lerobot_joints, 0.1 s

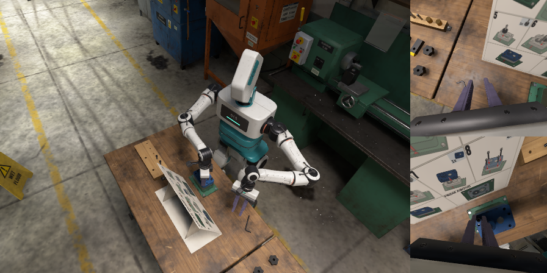R joints 86 -6 -78 65 -99 100 113, 479 83 978, 1 0 -100, -69 -73 0, 16. L joints 82 68 -73 115 -106 89 58, 489 341 998, 33 8 -94, 22 -98 0, 32. Torso joints 380. Base. Camera 1111 630 2310, -50 -44 -75, -69 72 4
{"right_j1.pos": 86.3, "right_j2.pos": -6.3, "right_j3.pos": -77.7, "right_j4.pos": 64.8, "right_j5.pos": -99.3, "right_j6.pos": 99.7, "right_j7.pos": 113.1, "right_grip.pos": 12, "left_j1.pos": 82.1, "left_j2.pos": 67.9, "left_j3.pos": -73.5, "left_j4.pos": 114.6, "left_j5.pos": -105.9, "left_j6.pos": 89.3, "left_j7.pos": 57.8, "left_grip.pos": 25, "t1.pos": 380.5, "forward.pos": 0.0, "left.pos": 0.0, "turn_left.pos": 0.0}

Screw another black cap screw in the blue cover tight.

{"right_j1.pos": 88.2, "right_j2.pos": -6.8, "right_j3.pos": -78.3, "right_j4.pos": 63.5, "right_j5.pos": -97.3, "right_j6.pos": 100.1, "right_j7.pos": 85.2, "right_grip.pos": 21, "left_j1.pos": 82.1, "left_j2.pos": 67.8, "left_j3.pos": -73.5, "left_j4.pos": 114.5, "left_j5.pos": -105.9, "left_j6.pos": 89.3, "left_j7.pos": 57.7, "left_grip.pos": 25, "t1.pos": 380.6, "forward.pos": 0.0, "left.pos": 0.0, "turn_left.pos": 0.0}
